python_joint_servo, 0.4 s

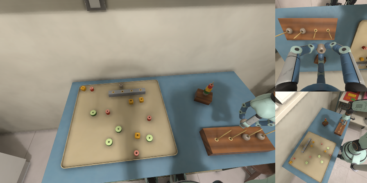R joints 50 -5 126 10 54 -112, 207 -243 1015, 0 1 -100, 55 84 1, 25, tips 0 -20 147, 18 9 147, -18 10 146. Torso joints 228. Base. Camera 50 201 1469, 61 -7 -79, -11 -99 0
arm.servo_j([0.877, -0.092, 2.197, 0.174, 0.942, -1.963])
arm.gripper.move(0.025)
arm.move_thumb(0.000, -0.020, 0.147)
arm.move_index(0.018, 0.009, 0.147)
arm.move_middle(-0.018, 0.010, 0.146)
torso.move(0.228)
base.move(0.000, 0.000, 0.000)

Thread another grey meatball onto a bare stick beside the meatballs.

arm.servo_j([0.939, -0.044, 2.141, 0.168, 0.953, -2.020])
arm.gripper.move(0.010)
arm.move_thumb(0.000, -0.016, 0.145)
arm.move_index(0.013, 0.008, 0.145)
arm.move_middle(-0.014, 0.008, 0.144)
